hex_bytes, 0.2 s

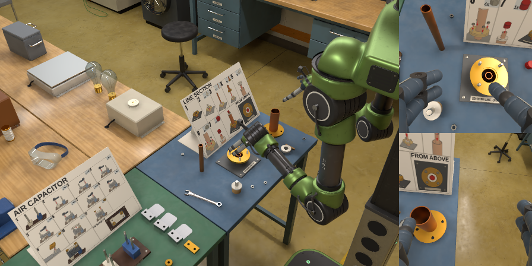R 401 1099 1539, -46 70 55, 60 -21 77, 126, tips 0 -75 146, 12 74 147, -12 74 147. L 122 1142 1208, -43 82 38, 67 0 74, 60, tips 0 39 145, 12 -38 146, -12 -38 146. Base. Camera 2200, -2 66 75, 100 4 0

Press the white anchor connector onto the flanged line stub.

7616E87B591D78C8EA000800800800800800800800800800800800800800800800868800800800800800800800800800800800800
